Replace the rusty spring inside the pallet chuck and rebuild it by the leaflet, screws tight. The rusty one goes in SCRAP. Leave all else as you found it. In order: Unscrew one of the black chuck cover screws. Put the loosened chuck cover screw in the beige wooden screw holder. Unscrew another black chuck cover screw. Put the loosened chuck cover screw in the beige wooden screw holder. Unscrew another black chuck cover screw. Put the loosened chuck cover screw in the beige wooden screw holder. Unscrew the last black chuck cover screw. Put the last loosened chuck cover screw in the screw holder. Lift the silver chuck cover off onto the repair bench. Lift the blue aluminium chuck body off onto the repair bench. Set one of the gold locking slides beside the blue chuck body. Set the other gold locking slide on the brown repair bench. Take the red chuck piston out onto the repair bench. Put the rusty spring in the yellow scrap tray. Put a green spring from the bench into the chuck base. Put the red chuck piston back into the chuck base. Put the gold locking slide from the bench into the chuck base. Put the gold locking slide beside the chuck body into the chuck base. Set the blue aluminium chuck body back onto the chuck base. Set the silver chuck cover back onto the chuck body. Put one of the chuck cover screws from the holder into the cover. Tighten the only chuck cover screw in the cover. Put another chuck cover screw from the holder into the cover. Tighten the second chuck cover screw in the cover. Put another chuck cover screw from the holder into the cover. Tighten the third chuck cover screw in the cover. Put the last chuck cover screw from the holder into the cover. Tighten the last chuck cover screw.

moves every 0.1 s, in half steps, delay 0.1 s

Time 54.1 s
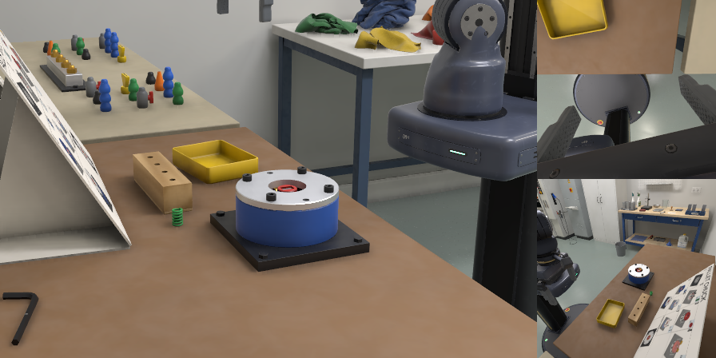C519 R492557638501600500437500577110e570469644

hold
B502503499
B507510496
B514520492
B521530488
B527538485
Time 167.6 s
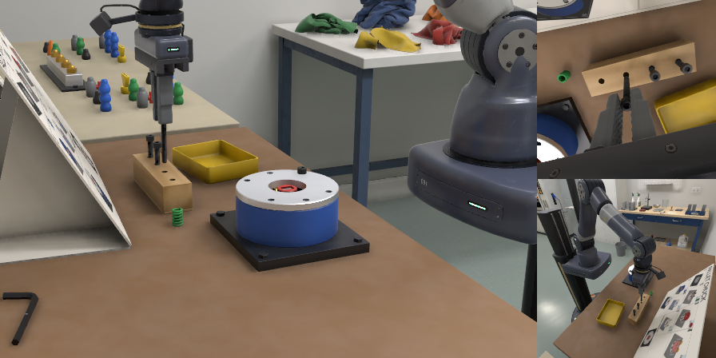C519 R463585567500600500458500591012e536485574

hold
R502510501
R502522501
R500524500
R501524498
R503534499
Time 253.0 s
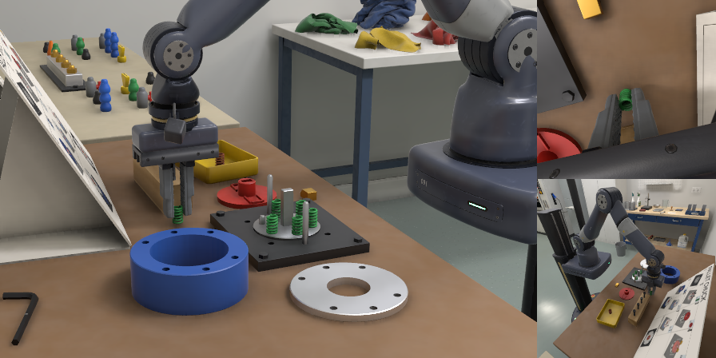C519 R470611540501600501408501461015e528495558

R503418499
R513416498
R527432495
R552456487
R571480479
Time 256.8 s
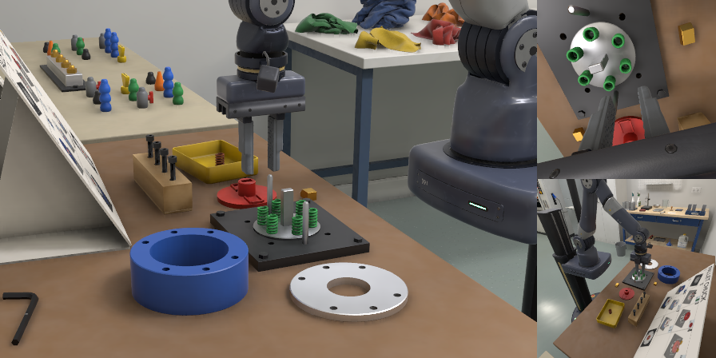C519 R499593537501600501408501461028e554476561

R484500592
R483500589500500500504
R484506586
R488516576
R492538552502502501500
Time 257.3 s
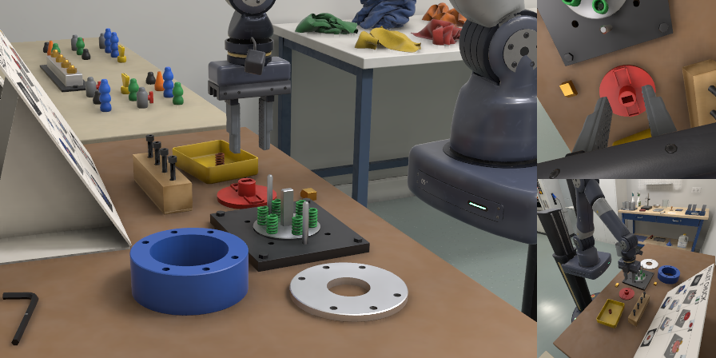C519 R496594559501600500408501461036e553475571

R494554528
R498538512
R501512504
hold
hold
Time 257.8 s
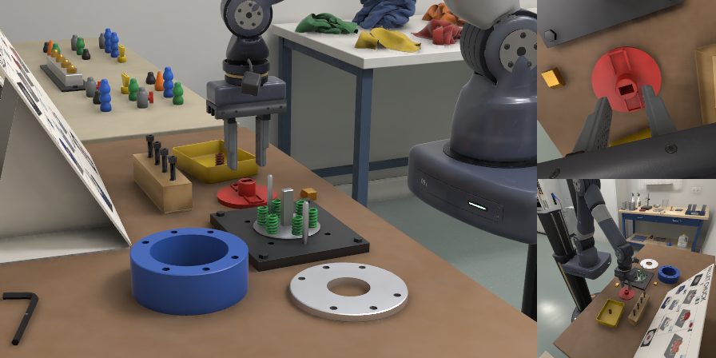C519 R494603567501600500408501462036e547478573

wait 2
R500518500
R502536501
R502536501
R500524500
R500520500
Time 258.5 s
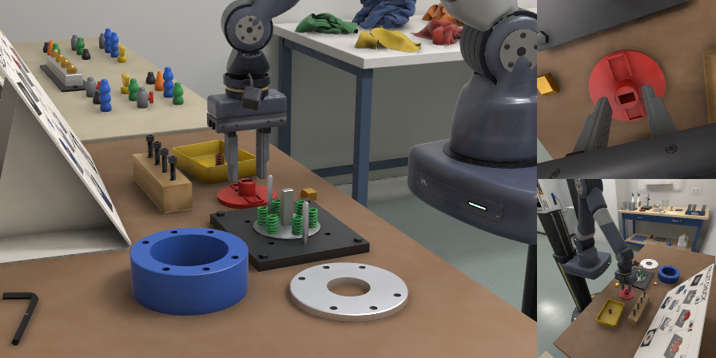C519 R495608567501600501408501462036e543480572

R502518501
R502512501
hold
hold
R501498503500500500464
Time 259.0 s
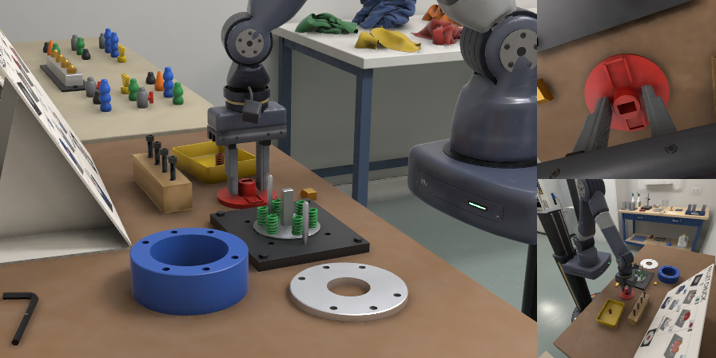C519 R495612566501600501408501462036e540482572

hold
hold
hold
hold
hold
R500488500
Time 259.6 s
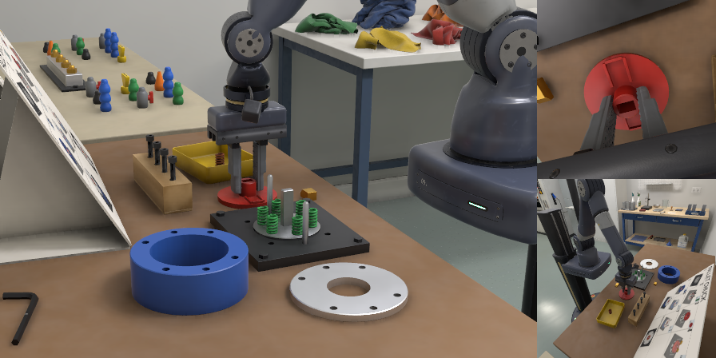C519 R495612567501600501408501462025e540482572

R500470500
R500436500
R503408497
R511410481
R519432458
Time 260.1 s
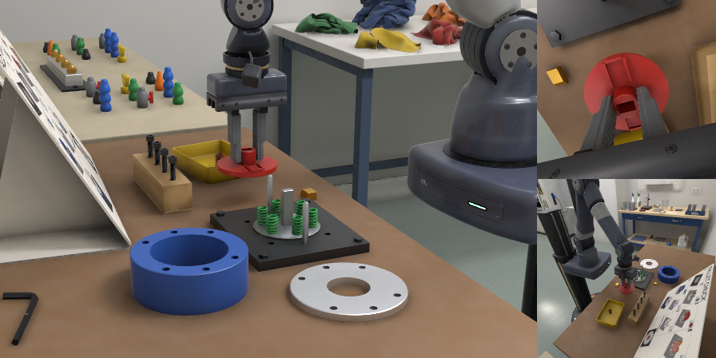C519 R495597566501600501408501462025e549477573

R529464432
R536488411
R541498402498498499500
R542500400
R541506404
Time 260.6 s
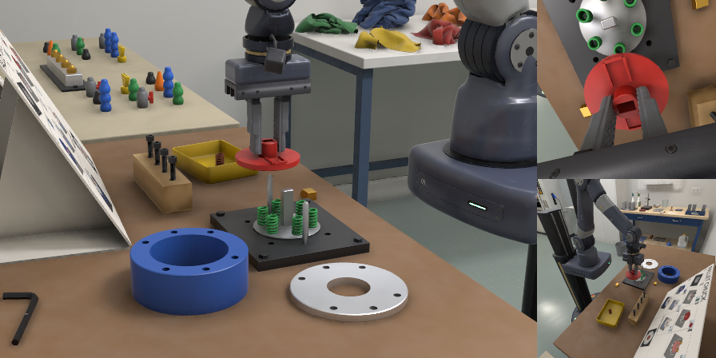C519 R503590544501600501408501461025e559473567

R535510415
R522506450
hold
hold
R499500502
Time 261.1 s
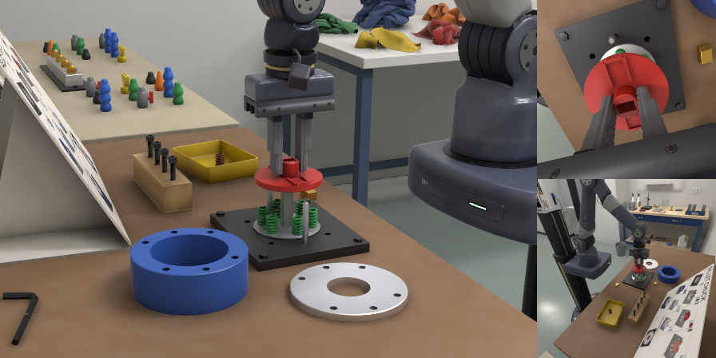C519 R509592529501600501408501461025e560473560

hold
R497506501
R497512501
R499516502
R502514501
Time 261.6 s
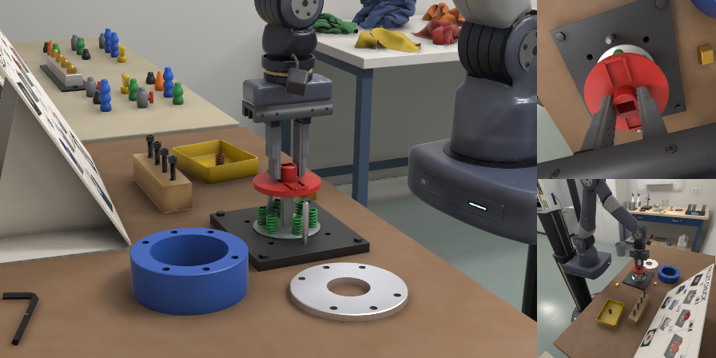C519 R509594529501600501408501461025e559474559

R502508501
hold
hold
R499498502
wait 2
R500506500
R502516501
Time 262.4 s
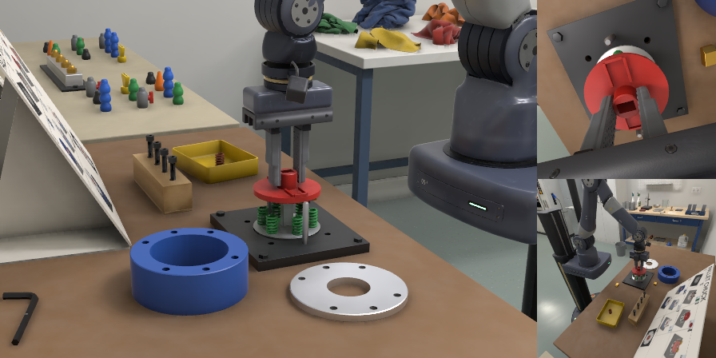C519 R509596529501600501408501461025e558475558

R501520503
R499518502
R500516500
R502514501
R501508503
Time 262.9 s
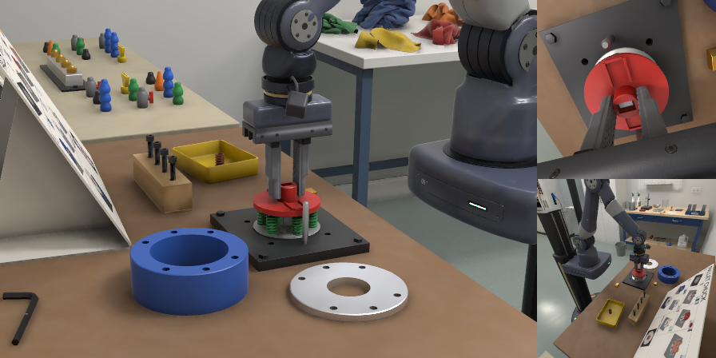C519 R509601529501600501408501461025e554477556

hold
hold
R499504502501500498510
hold
R501504503500500500500
hold
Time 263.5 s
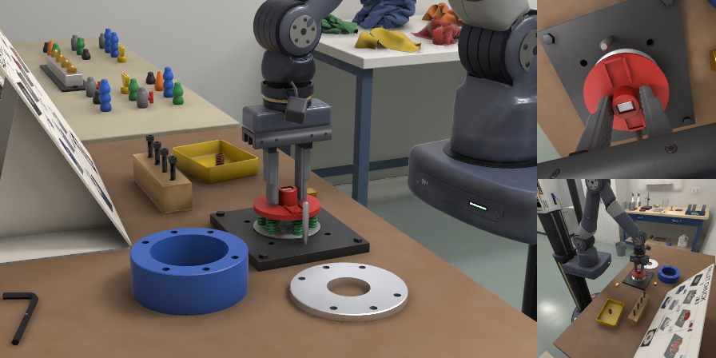C519 R509602529502600501408502461035e553478556

hold
R500498500
hold
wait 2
R499480502
R502460507500500500497
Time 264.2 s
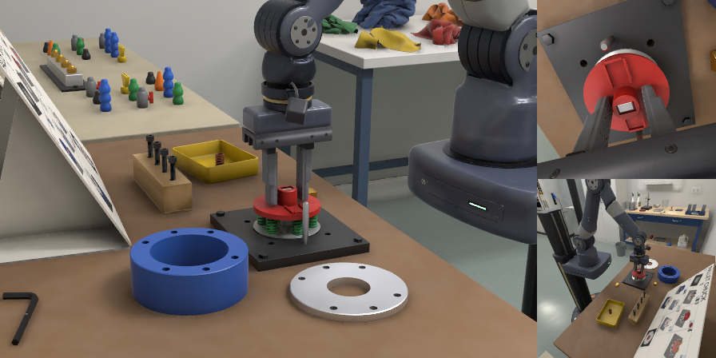C519 R509602529501600501408502461035e553477556

R507456528
R514462556500500500497
R519478579
R521494595
R523500602
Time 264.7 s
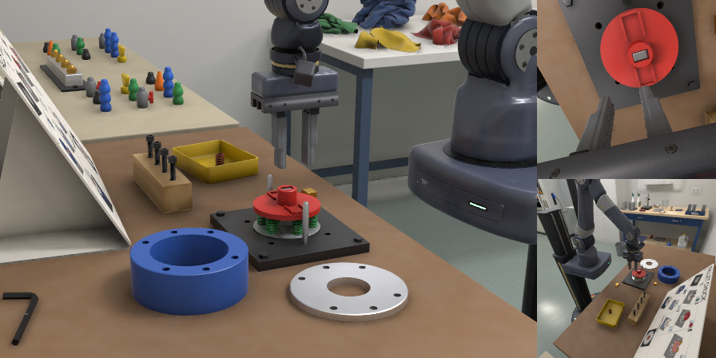C519 R512593543501600500408501461031e562472564

R524502600502500501495
R521512590
R516526574
R511556546
R505574521
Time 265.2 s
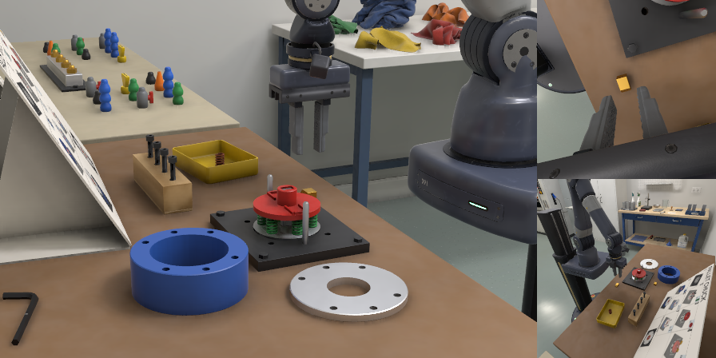C519 R518597566501600500408501461026e567469574

R502554507
hold
R500500500
hold
R500502500
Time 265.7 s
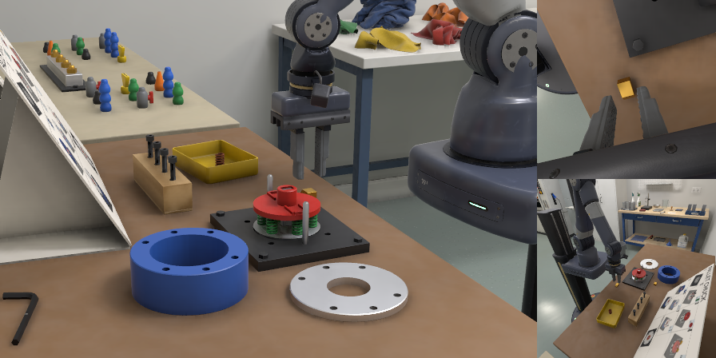C519 R518607567501600501408501461026e557473573

R502518501500496500500
R502534501500494500500
R501532503
R501520503500498500500
R502512501
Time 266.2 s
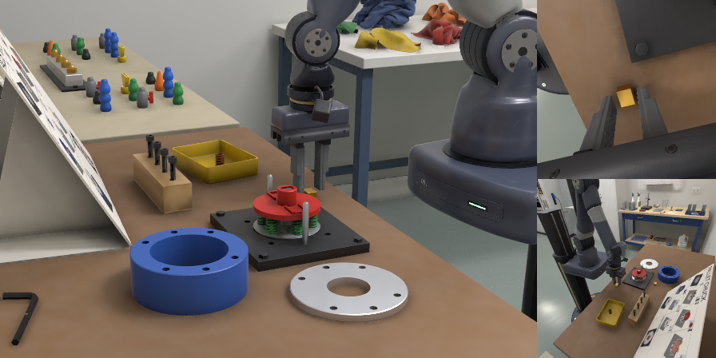C519 R519612567501600501409501459026e551476572

R500510500
R500506500
hold
R502500501
R500500500500500500474
hold
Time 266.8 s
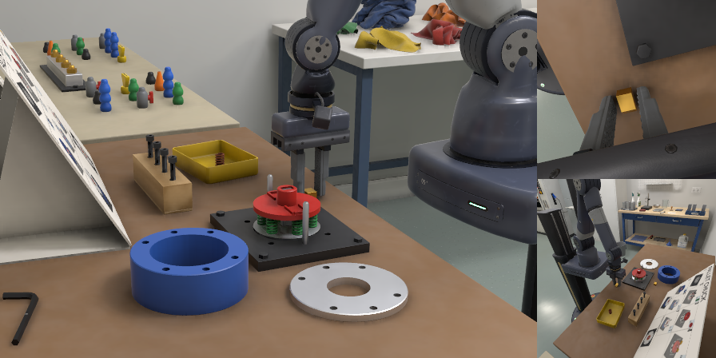C519 R519615567501600501409501458026e549477572

hold
hold
hold
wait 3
R501488503
R502472501
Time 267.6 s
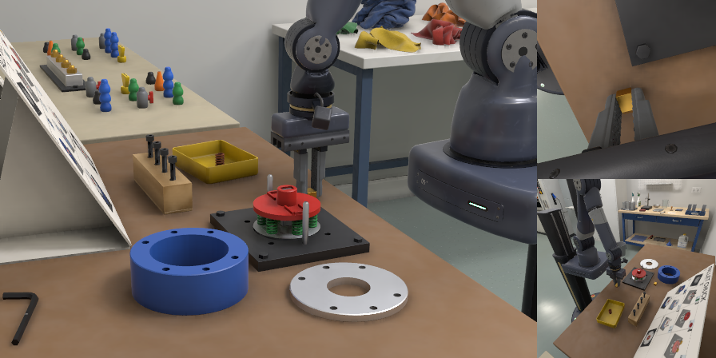C519 R519615567501600501409501458015e548477572

R500442500
R501416498
R498416487501502498500
R497434467
R492462440
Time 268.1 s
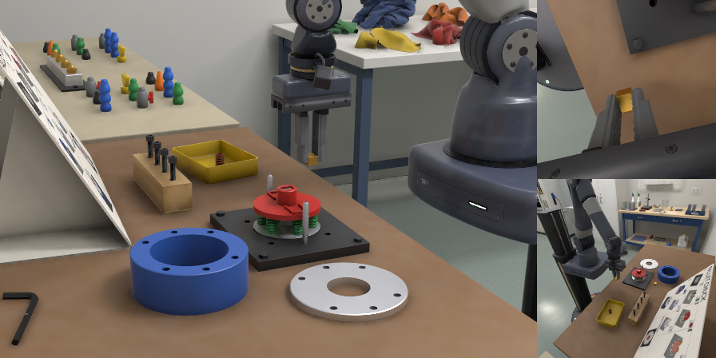C519 R518598566501600501409502459015e565470574

R488484419501502498500
R487496406
R488500402
R488500402
R487502404498502499500
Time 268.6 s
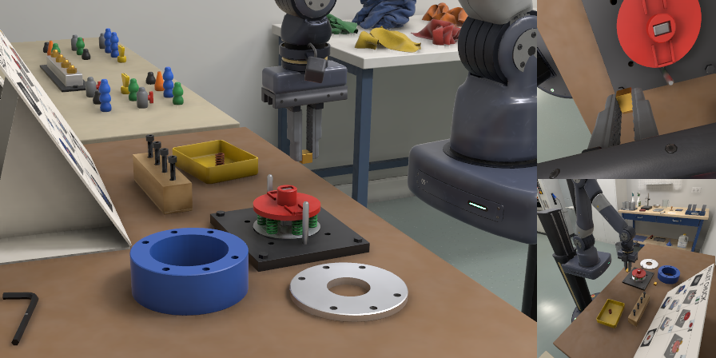C519 R515593544502600503409503460015e565471566

R488506409499502497500
R488510419
R493508455
R498502487
R500500500
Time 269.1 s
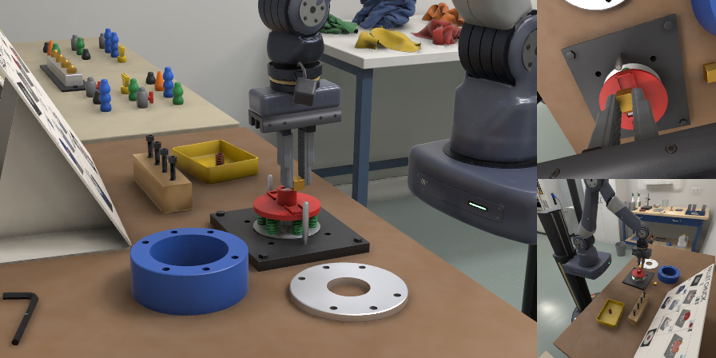C519 R511594523503600503408504461015e558476555

hold
hold
R502512501
R502524501
R501528503
